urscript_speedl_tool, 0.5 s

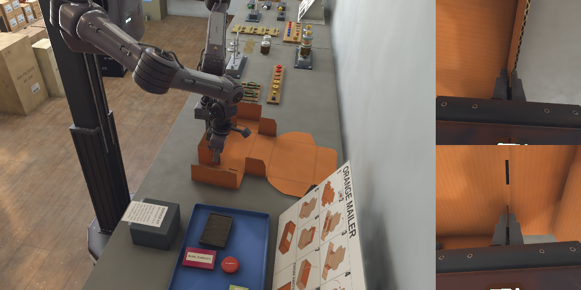R 3 804 948, -12 99 2, -22 -1 -97, 2. L -20 810 1108, 2 100 -1, -98 2 21, 4. Base. Camera 851, 1 62 79, 100 -1 0

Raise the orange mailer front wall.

speedl(in_tool([0.002, -0.001, 0.001, 0.00, 0.01, -0.01]), a=5) # right
rq_move(204) # right
speedl(in_tool([0.000, 0.000, 0.000, 0.00, 0.00, 0.00]), a=5) # left
rq_move(254) # left
set_base([0.000, 0.000, 0.000])
